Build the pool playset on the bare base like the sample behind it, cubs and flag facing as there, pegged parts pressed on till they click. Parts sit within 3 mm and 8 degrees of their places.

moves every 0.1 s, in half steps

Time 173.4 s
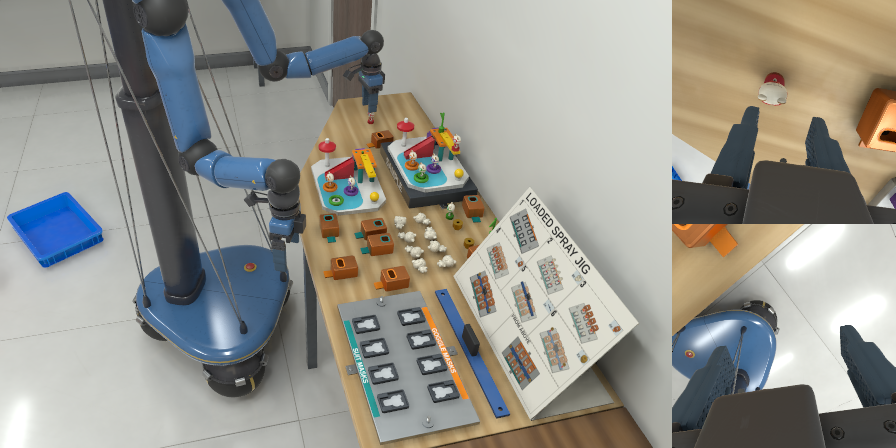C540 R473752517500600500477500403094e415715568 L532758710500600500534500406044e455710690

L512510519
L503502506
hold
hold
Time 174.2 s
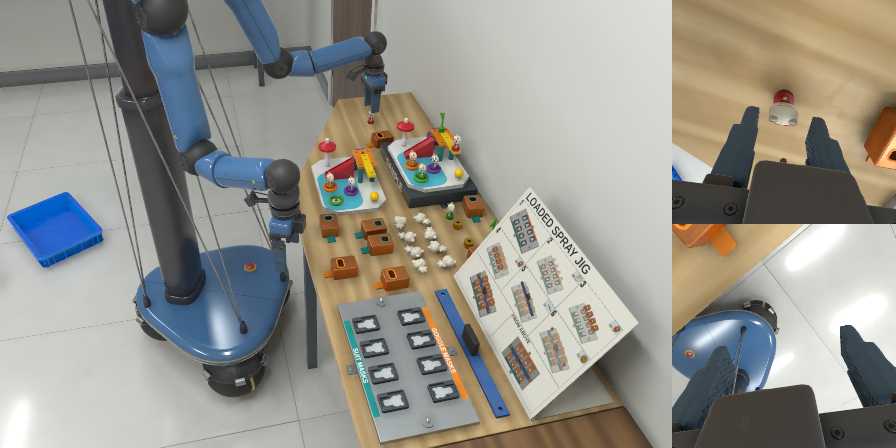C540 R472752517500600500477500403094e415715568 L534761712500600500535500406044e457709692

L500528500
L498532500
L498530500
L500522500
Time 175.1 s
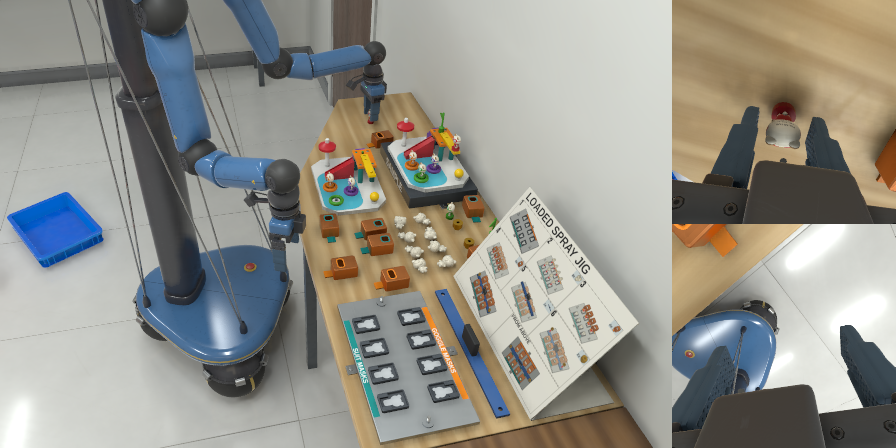C540 R472752517500600500477500403094e415715568 L533769712500600500535500406044e456709691

L500498500500500500460
L500498500500500500466
hold
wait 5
L507492495
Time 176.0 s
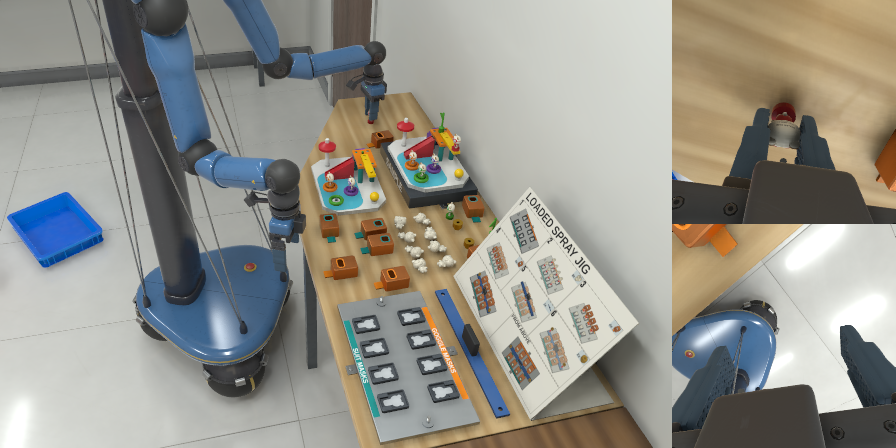C540 R472752517500600500477500403094e415715568 L533769712500600500535500406026e456709691

L518482484
L542460462500502500500
L567438441
L587422417500504500500
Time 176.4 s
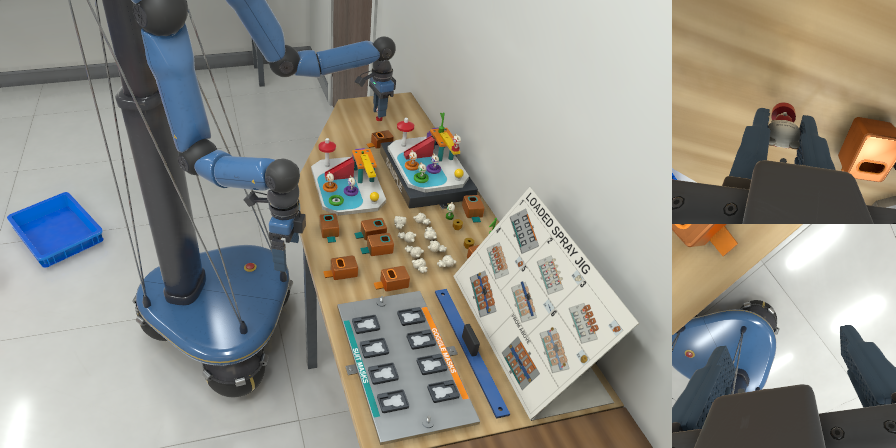C540 R472751517500600500477500403094e415715568 L543760705500600500535500406026e464706690

L593414401
L586410395498504500500
L572412395498506500500
L555418397500506500500
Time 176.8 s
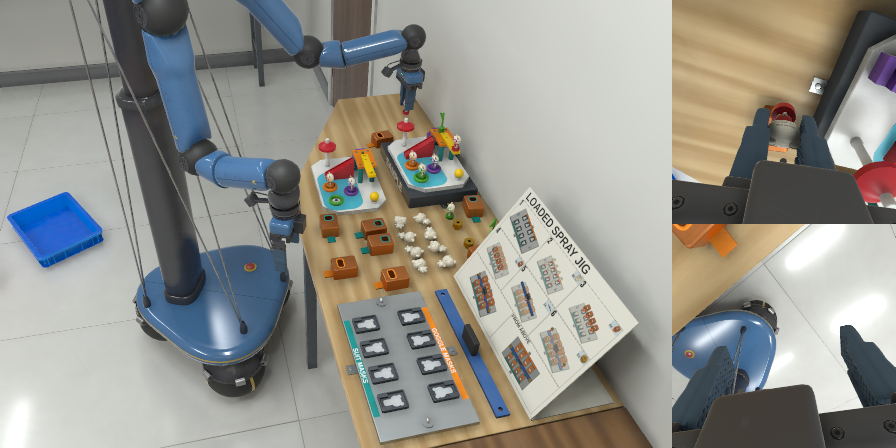C540 R473752517500600500477500403094e415715568 L561741682500600500531500405026e482695683

L541428398500504500500
L527450398498504500500
L513472399498506500500
L497490399500506500500
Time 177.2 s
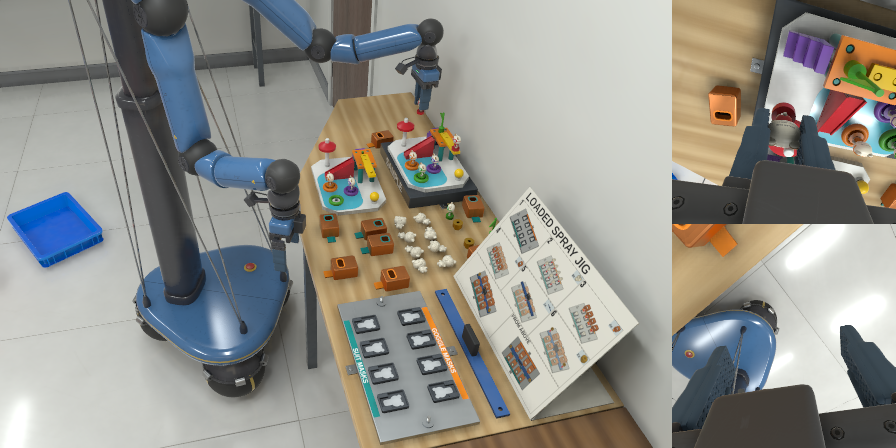C540 R472752517500600500477500403094e415715568 L568730659500600500527500404026e491686672

L483496400500504500500
L466500402500504500500
L452500402498506500500
L434500404498506500500
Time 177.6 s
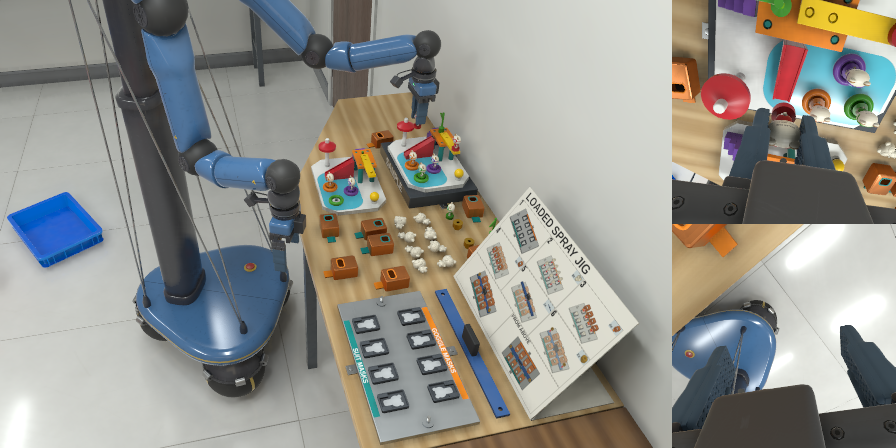C540 R473752517500600500477500403094e415715568 L563729640500600500524500403026e487687662

L422502405500504500500
L408518406500504500500
L397534409500504500500
L400550421500504502500
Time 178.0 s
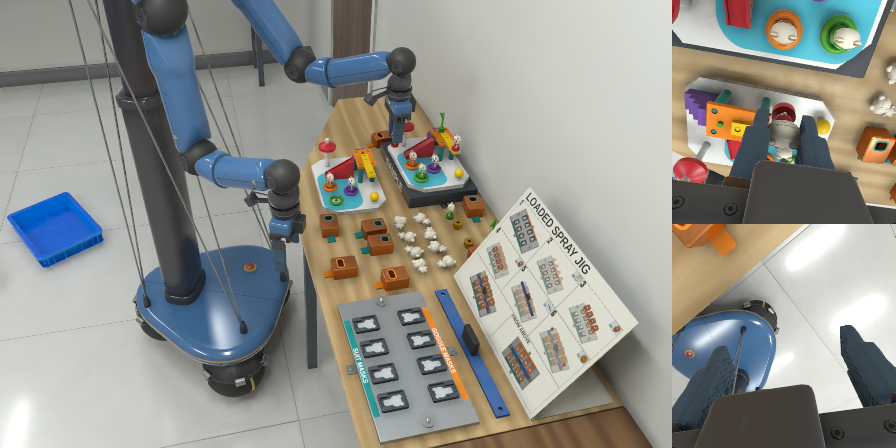C540 R472752517500600500477500403094e415715568 L541733616501600500520500402026e474695654

L414558439498504502500
L446546464
L474526483
L490510495500500500500
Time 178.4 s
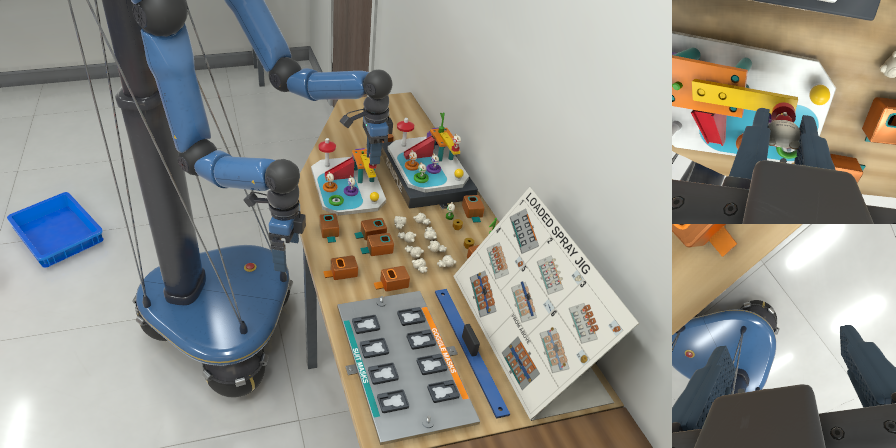C540 R472752517500600500477500403094e415715568 L528743607500600500519500402026e465700653

L498502500
hold
hold
L500504500
L500508502
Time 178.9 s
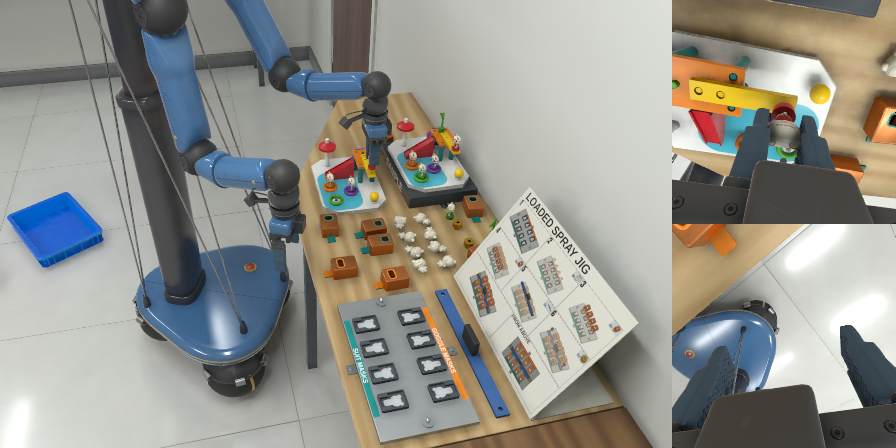C540 R472752517500600500477500403094e415715568 L528743606500600500519500402026e465700653

L500512502
L500514500
L498512500
L498512500
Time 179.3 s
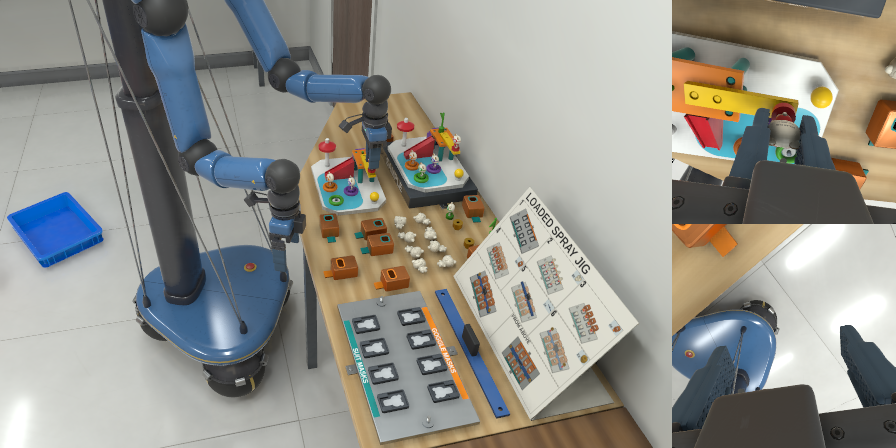C540 R472752517500600500477500403094e415715568 L528746606500600500519500402026e465701653

L500516502
L500514500
L500512502
L500510502
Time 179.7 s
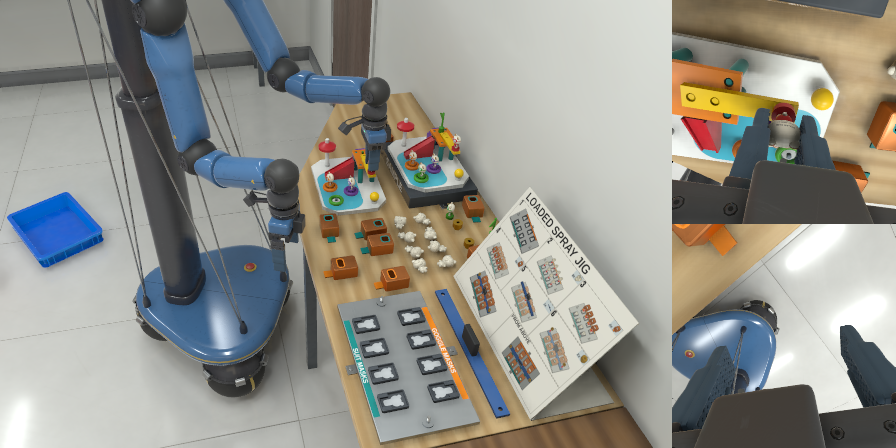C540 R472751517500600500477500403094e415714568 L528747606501600500519500402026e464701653

L500504502
L500500502
L500498502
hold
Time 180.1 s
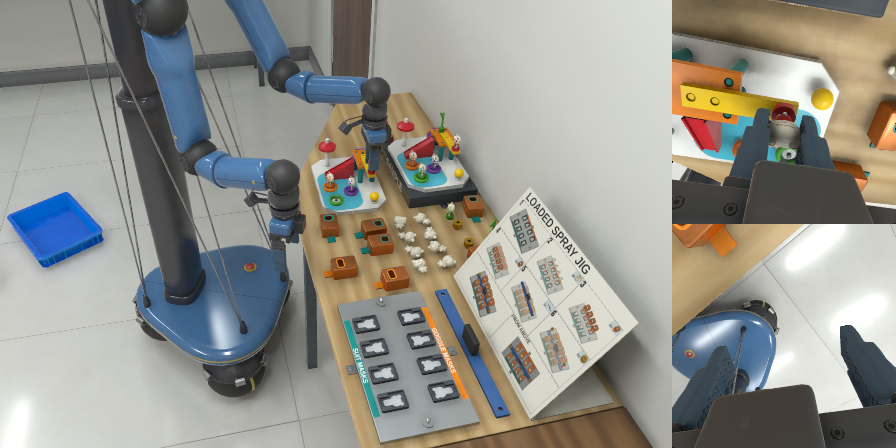C540 R472752517500600500477500403094e415715568 L528747606500600500519500402026e464701654

hold
L500498502500500500511
hold
hold
hold
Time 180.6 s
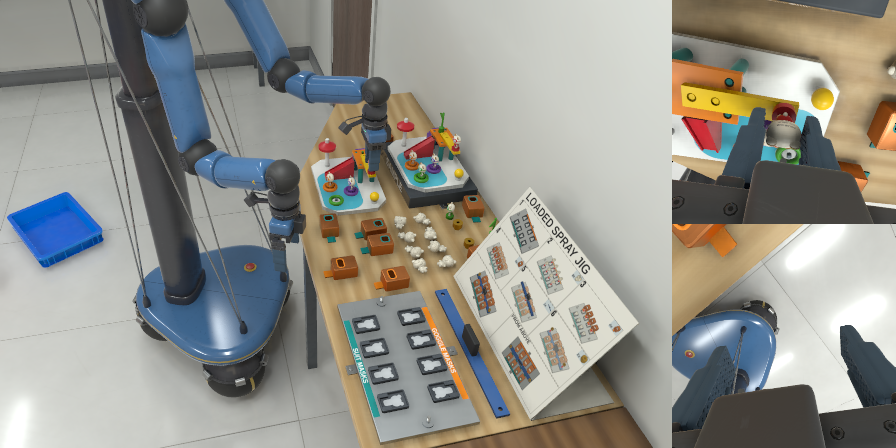C540 R472752517500600500477500403094e415715568 L528747607500600500519500402037e464701654

L500498500
hold
hold
hold
L500492500
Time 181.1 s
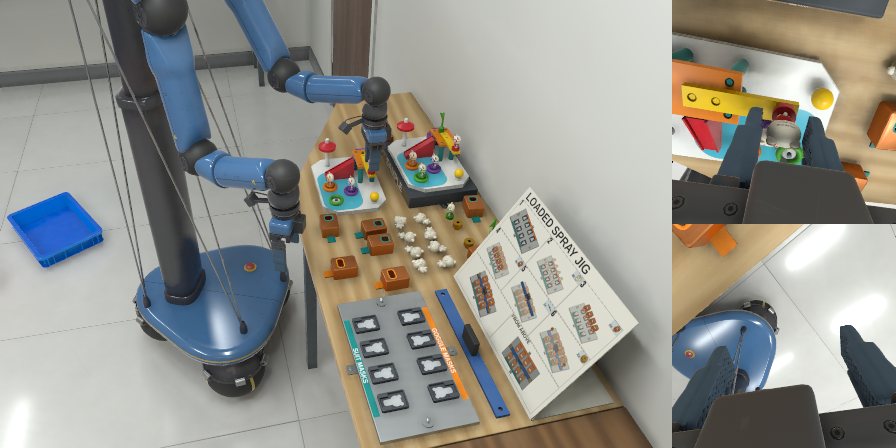C540 R472752517500600500477500403094e415715568 L528747607500600500519500402037e464701654

L500482500
L500464500
L500452502
L505460511500502500500
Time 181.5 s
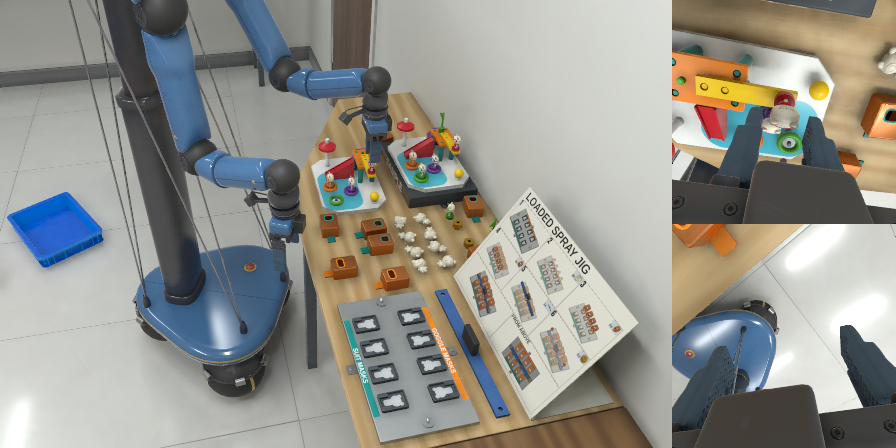C540 R472752517500600500477500403094e415715568 L528739607500600499518499402037e465700653

L513476526
L528490555500504500500
L539498583500506500500
L543500605500508502500
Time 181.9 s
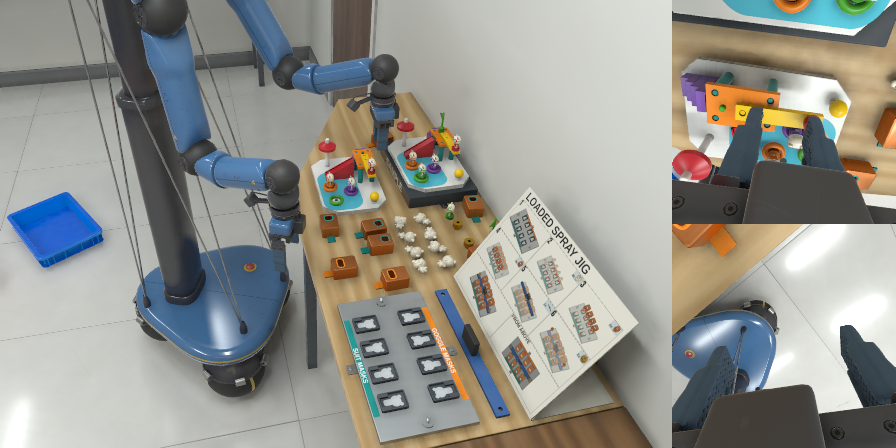C540 R472752517500600500477500403094e415715568 L534737618500600499516499401037e467701658

L540502617502510502500
L533504622502510500500
L523506621500510498500
L512514618500510498500
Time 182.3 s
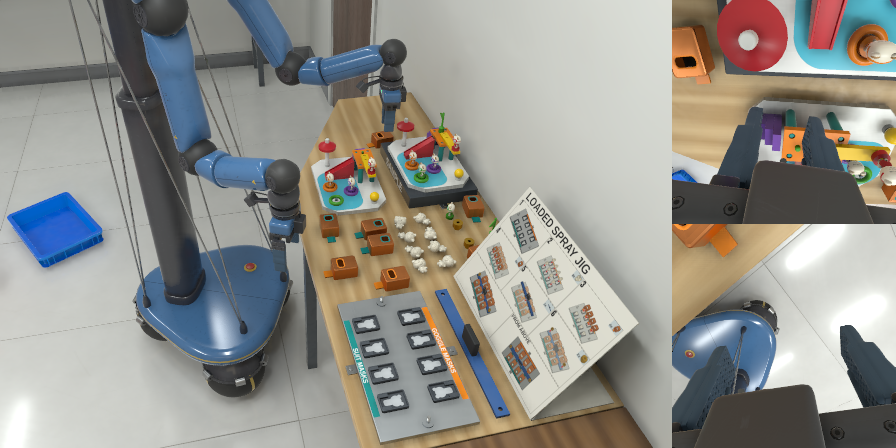C540 R472752517500600500477500403094e415715568 L541738648500600499507499400037e469703669

L500524615502510500500
L490534614502508500500
L480538613500508500500
L468538609500510500500
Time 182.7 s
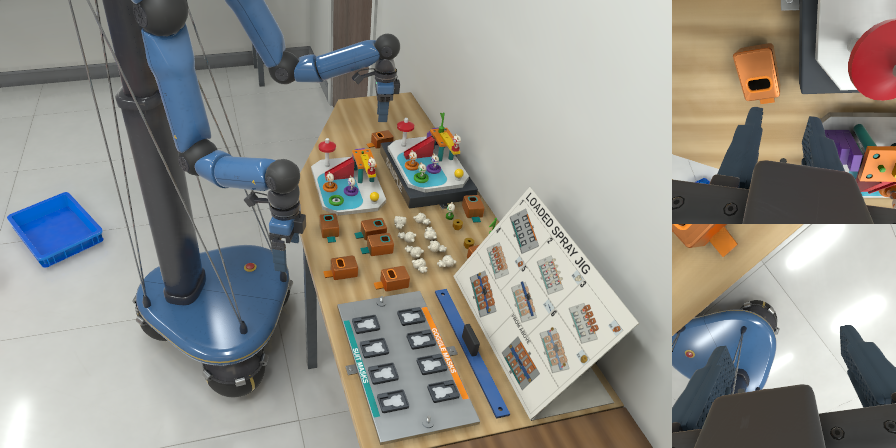C540 R472752517500600500477500403094e415715568 L538746673500600499500499400037e463707679

L458538608502510500500
L449538605502510498500
L437538604502510500500
L427538601502510500500
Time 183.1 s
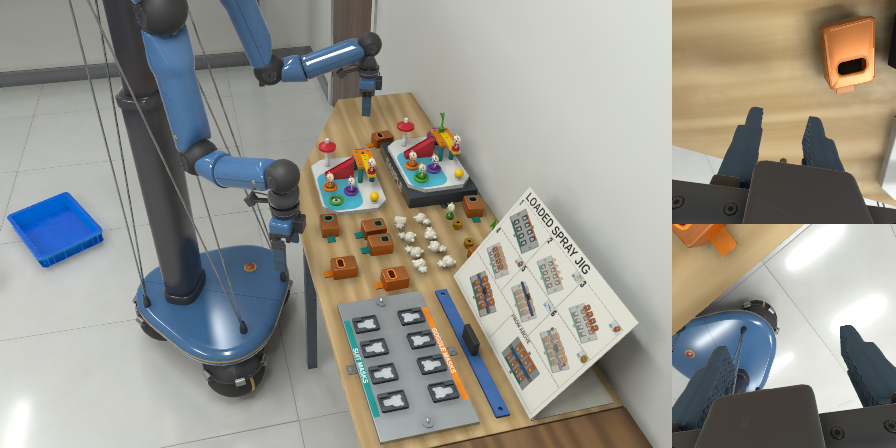C540 R472752517500600500477500403094e415715568 L526754696500600500492500400037e450712686

L421536596500508500500
L425534580500508500500
L435530563502506500500
L458520540
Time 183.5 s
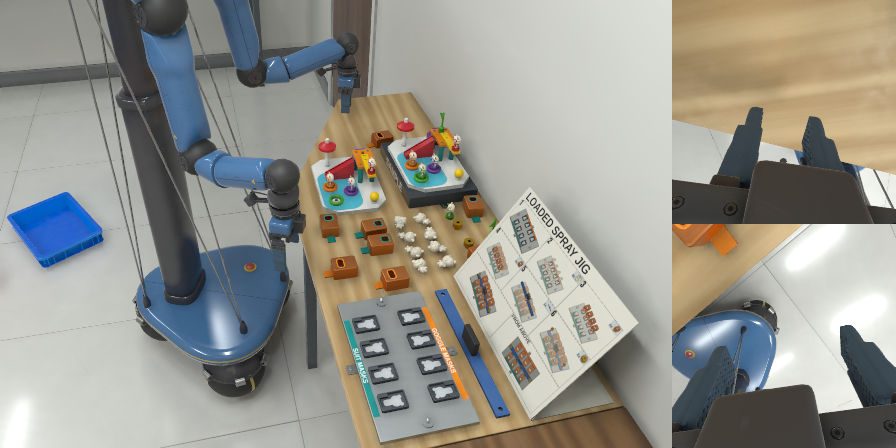C540 R472752517500600500477500403094e415715568 L510761713500600499487499401037e437715687

L480510518502502500500
L493504505
hold
hold
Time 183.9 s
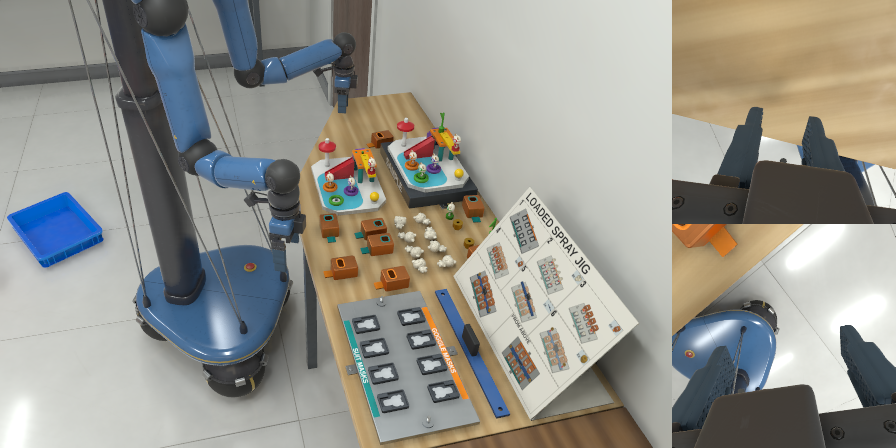C540 R472752517500600500477500403094e415715568 L509762714500600500486500401037e435715687

B500499502
B498497506
B496493513
B493489520
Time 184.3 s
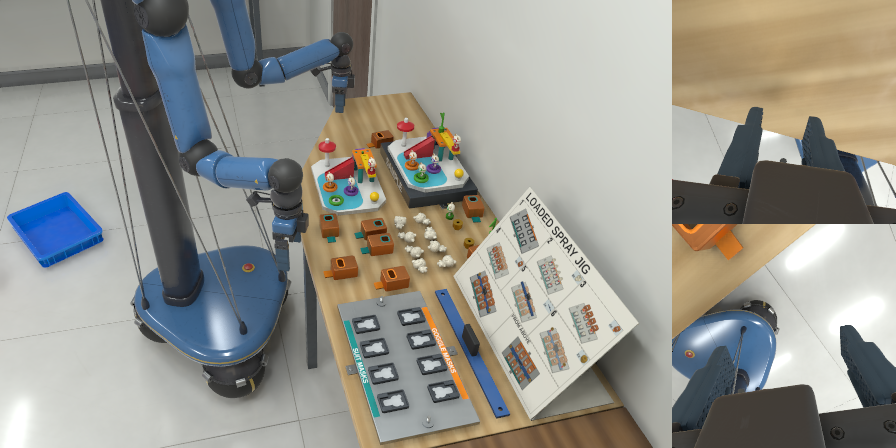C540 R474752518500600500479500402094e415715567 L505762716500600500489500401037e433715686

B491486526
B489483532
B488479539
B487476545
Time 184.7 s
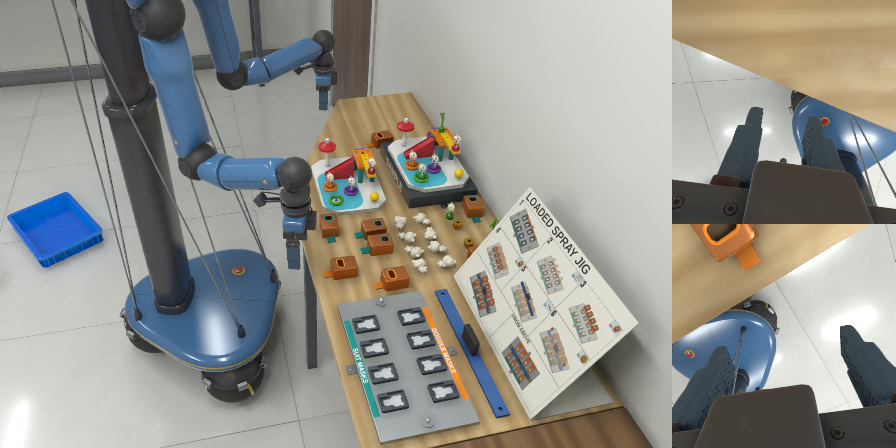C540 R480751520500600500490500400094e416715563 L489762719500600500499500400037e422715683

B485473551
B483470556
B482467560
B481465565
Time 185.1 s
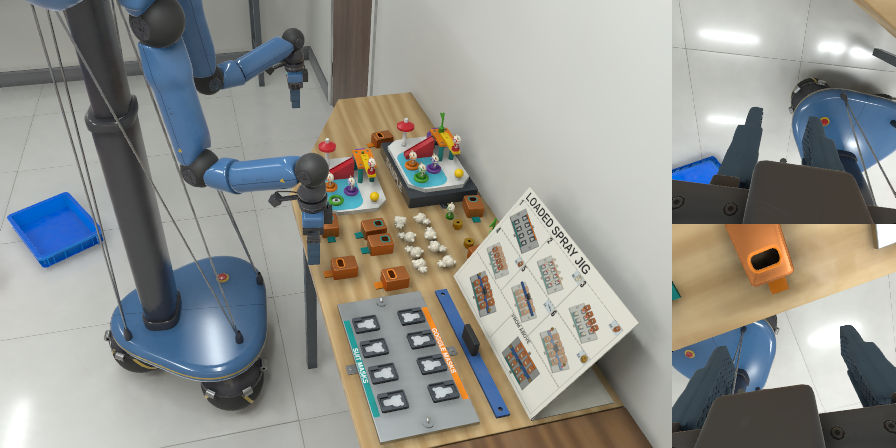C540 R489751524500600500508500400094e418715556 L463762722500600500517500401037e404715675

B480463569
B479460573
B478458575
B478457578
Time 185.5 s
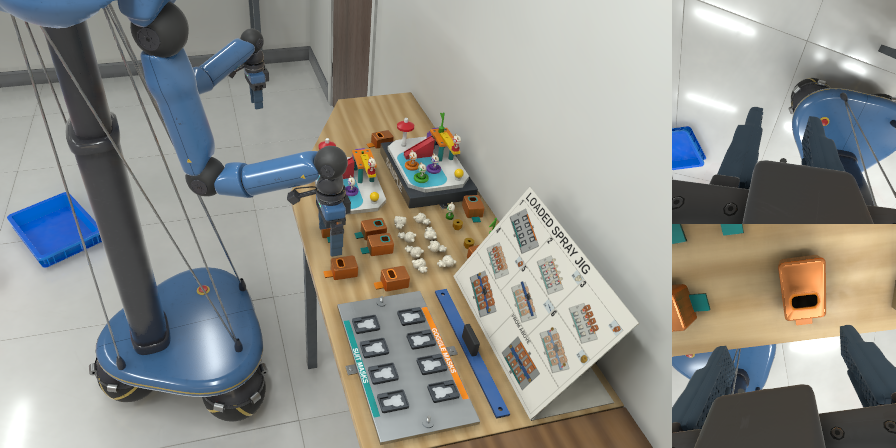C540 R499751530500600500527500404094e423715547 L434762720500600500536500407037e383715659

B477457580
B477456582
B477455583
B477455583
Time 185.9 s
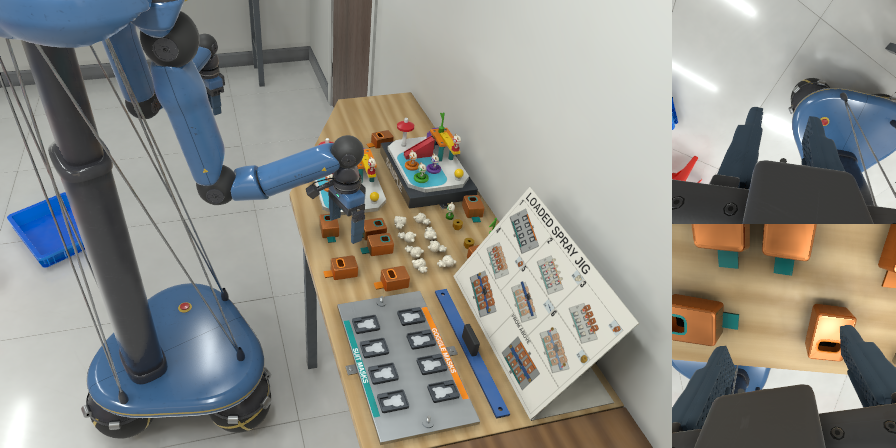C540 R509751543500600500553500415094e431715538 L394762707500600500561500421037e364715637

B476455582
B476455582
B477456581
B478457579
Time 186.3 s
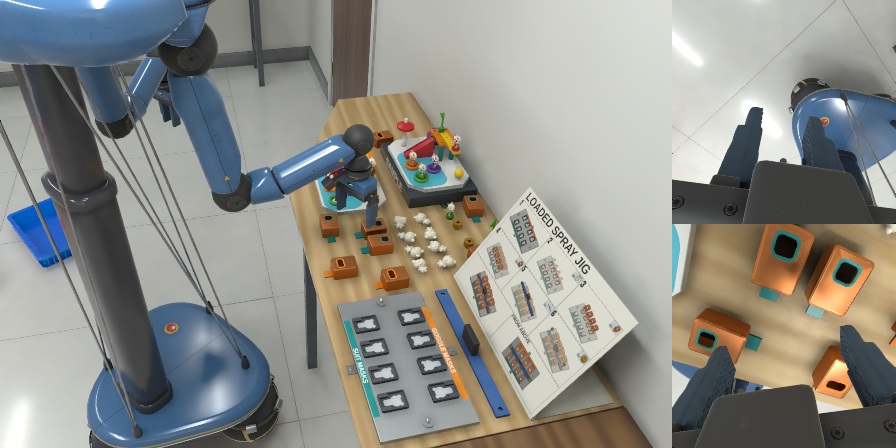C540 R515751556500600500573500431094e441715532 L363762685500600500579500439037e351715611

B478459576
B479461573
B480462570
B481464566
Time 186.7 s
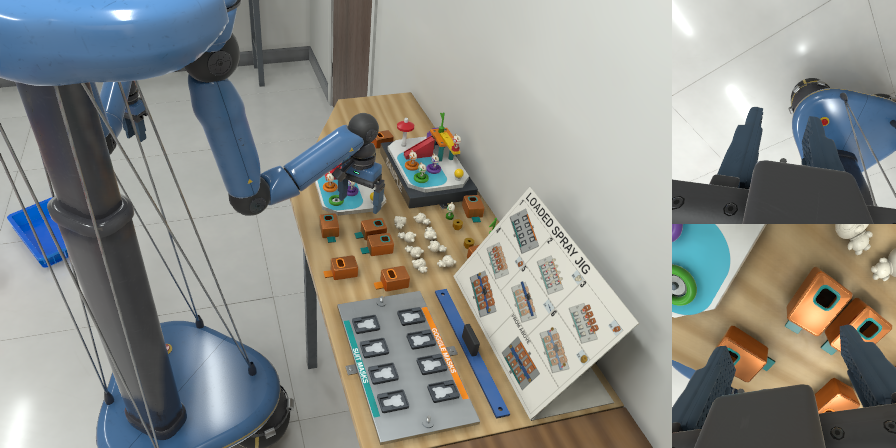C540 R518751569500600500586500449094e451715529 L341762661500600500591500458037e345715585

B481467562
B483470557
B484472552
B486475546
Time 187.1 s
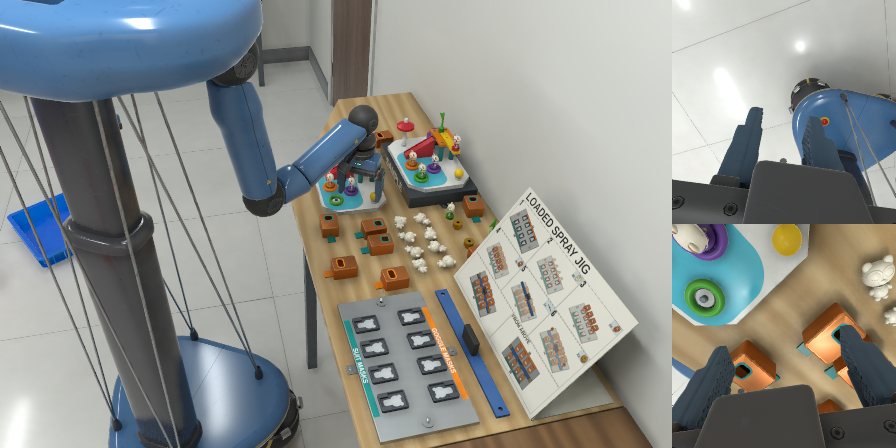C540 R518752579500600500594500465094e460715528 L328762639500600500596500474037e345715565

B488479540
B490482534
B491485528
B493489522
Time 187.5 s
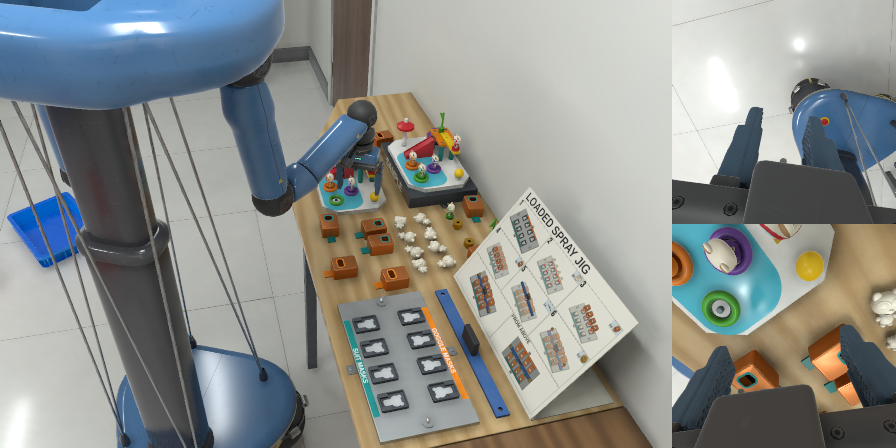C540 R518752584500600500597500474094e465715528 L322762626500600500599500483037e347715552

B495493515
B497496508
hold
hold
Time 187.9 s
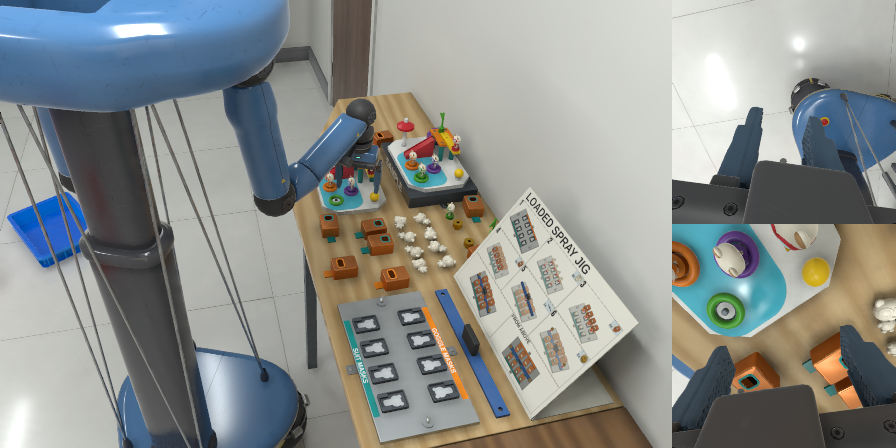C540 R517752586500600500597500476094e466715528 L321762623500600500599500486037e348715549

hold
hold
hold
R506498499
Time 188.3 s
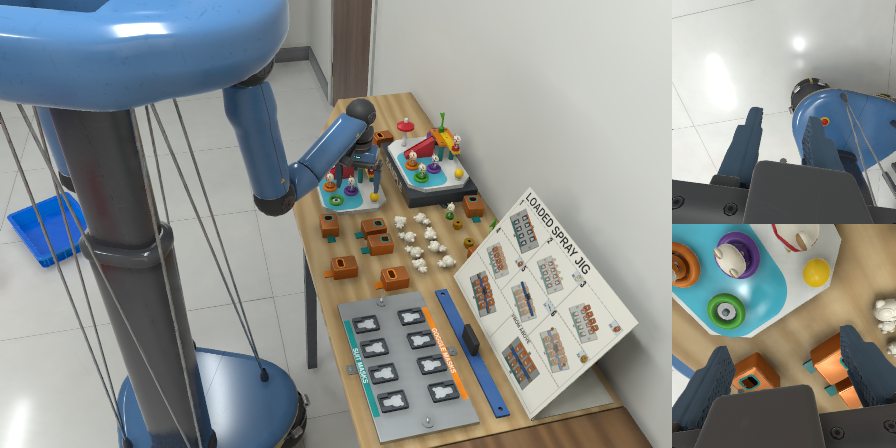C540 R517752586500600500597500476094e466715528 L321762623500600500599500486037e348715549

R518498498502504500500
R547498497502510498500
R577498494504514498460
R603500493506518499460
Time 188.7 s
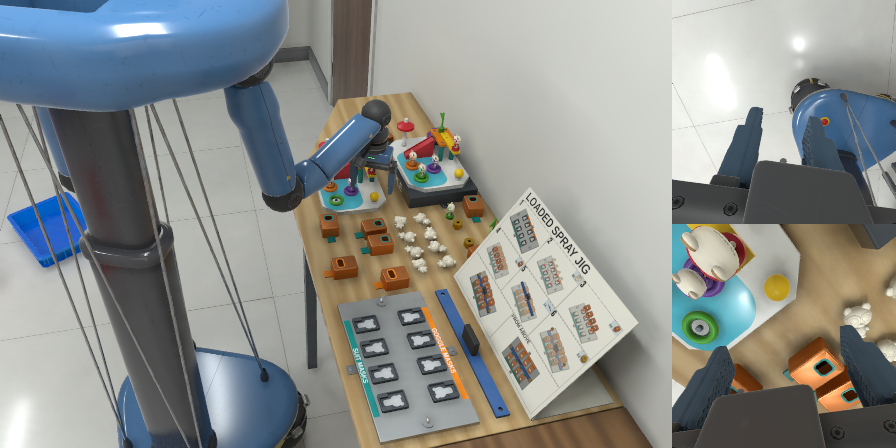C540 R530751585501600503595500468094e471714531 L320762623500600500599500486037e348715549

R622502491506524497460
R630502488506526497460
R632506488506524497471
R632514490507524495500
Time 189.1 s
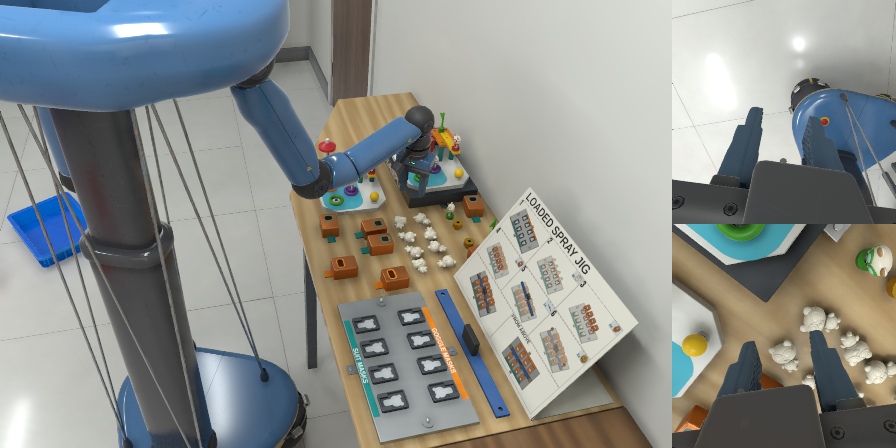C540 R559753583503600507587501451044e487709537 L321762623500600500599500486037e348715549

R628522490507524493500
R612524492507522495500
R589522493504518496500
R557516496502510496500
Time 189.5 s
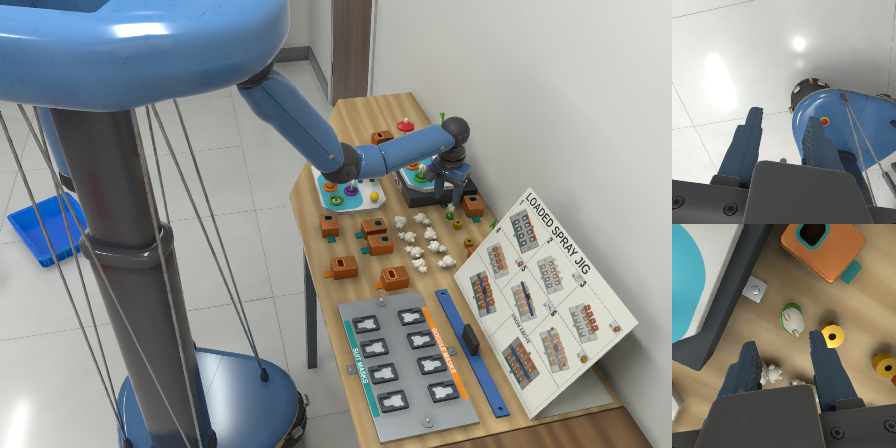C540 R581758581507599510579501439044e503700541 L321762623500600500599500486037e348715549

R526508499502504496500
R508502501
R502500500500502498500
hold
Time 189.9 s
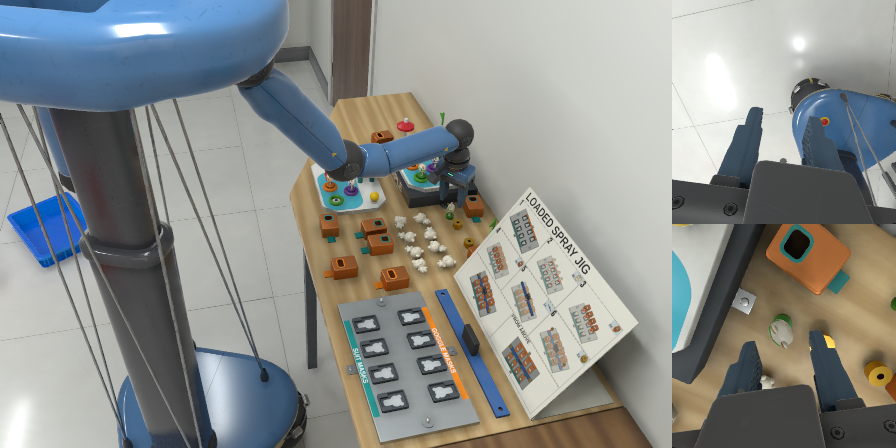C540 R583759581509599511578500438044e506698541 L321762623500600500599500486037e348715549

hold
R500498500500496500500
R500496500502490500500
R500496500504478498500
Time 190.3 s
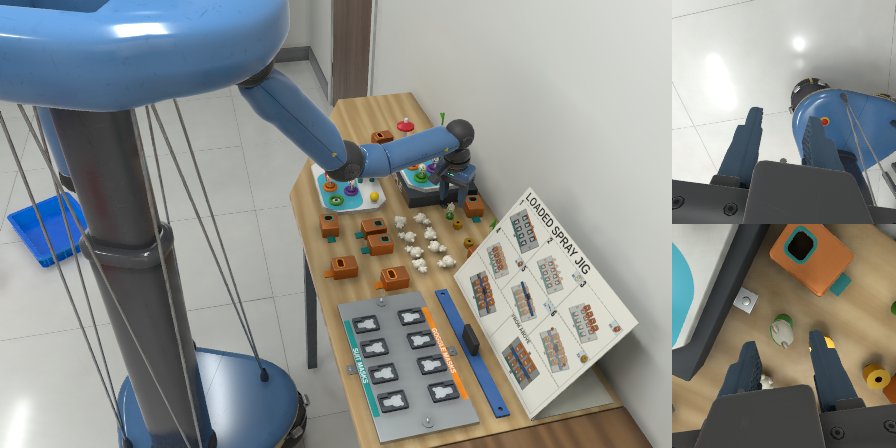C540 R583758581508599513582500442044e506698541 L321762623500600500599500486037e348715549

R500498498507466495500
R500498496509454495500
R500498496511446495500
R498498498510448497500
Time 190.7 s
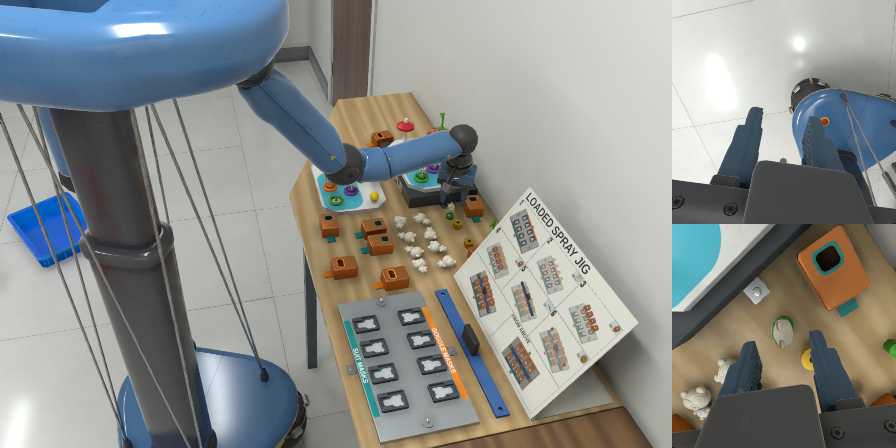C540 R583758580506597522597500475044e506699538 L321762623500600500599500486037e348715549

R498500498508458499500
R500502500504476498500
R500508502502490500500
R500520504500496500500
